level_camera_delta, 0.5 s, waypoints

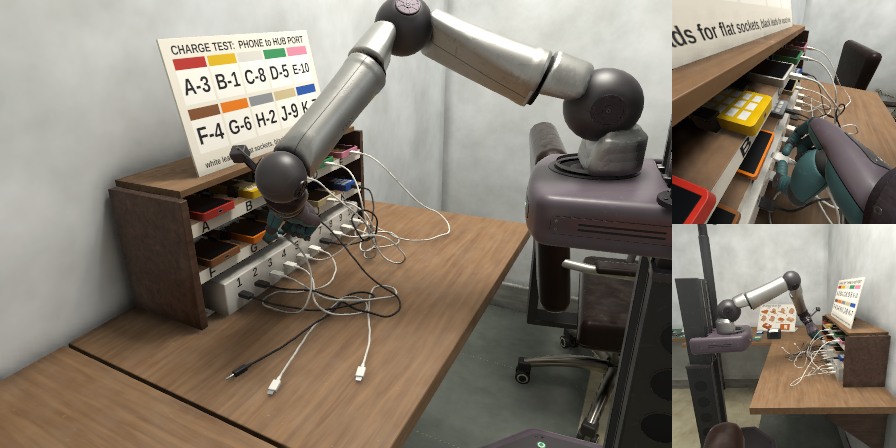R -130 373 874, -43 86 29, 54 -1 84, 2, tips 19 34 107, 18 57 108, 7 45 63, -10 43 57, -22 42 52. Base. Camera 479, -2 37 93, 100 5 0

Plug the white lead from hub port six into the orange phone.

R496500503500497500499t501505498i501495497m500500500r500500500l501499500 B500500500
